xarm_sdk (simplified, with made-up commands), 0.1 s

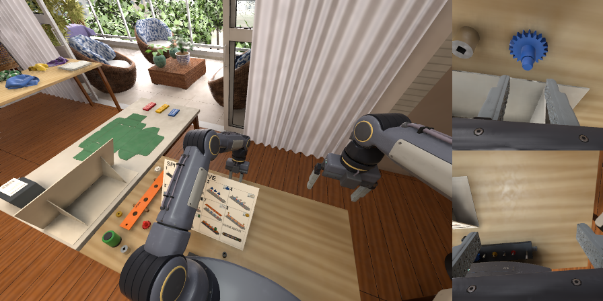R 412 -170 1159, 0 0 -100, 0 -100 0, 110. L 540 161 858, -41 -3 -91, 7 -100 0, 40. Base. Camera 50 28 1597, 66 25 -71, 35 -94 0
right.set_servo_cartesian([412.0, -170.0, 1158.9, -180.0, 0.1, 0.0])
right.set_gripper_position(850)
left.set_servo_cartesian([539.6, 161.3, 858.1, -179.9, 24.1, 4.2])
left.set_gripper_position(308)
base.move(0.0, 0.0, 0.0)

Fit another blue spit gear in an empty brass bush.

right.set_servo_cartesian([412.1, -170.0, 1158.9, -180.0, 0.1, 0.0])
left.set_servo_cartesian([539.8, 162.0, 832.8, -179.9, 24.1, 4.1])
base.move(0.2, 0.0, 0.0)
